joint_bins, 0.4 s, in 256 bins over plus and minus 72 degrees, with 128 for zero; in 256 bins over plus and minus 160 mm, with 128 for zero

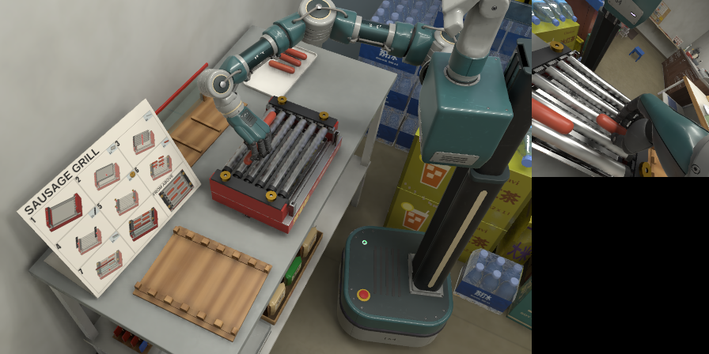R joints 99 8 -107 59 -40 94 69, 522 58 149, 1 0 -100, -93 36 -1, 17, tips 15 31 124, 21 63 125, 4 63 125, -13 61 122, -28 61 110. Torso joints 623. Base. Camera 382 955 1196, 8 -61 -79, -99 -13 1

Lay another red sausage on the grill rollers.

125 124 126 123 126 131 125 6 128 128 128 128 128 128 128 128 128 128 128 128 128 128 128 128 128 128 128
